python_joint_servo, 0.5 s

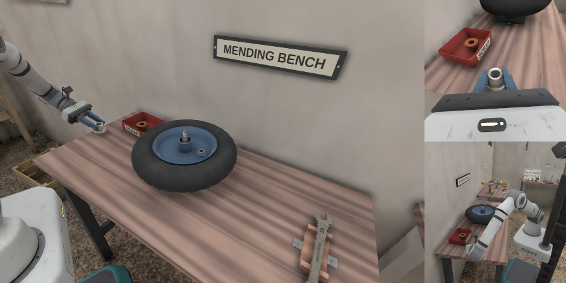R joints -75 52 85 -47 88 -36, 352 455 56, 58 -64 -50, -74 -67 1, 32. Torso joints 401. Base. Camera 302 -420 507, 50 65 -58, 81 -58 4
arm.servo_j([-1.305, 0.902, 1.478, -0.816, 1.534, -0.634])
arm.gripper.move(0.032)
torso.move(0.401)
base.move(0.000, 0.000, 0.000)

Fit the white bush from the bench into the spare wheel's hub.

arm.servo_j([-1.168, 0.583, 1.787, -0.456, 0.974, -0.940])
arm.gripper.move(0.000)
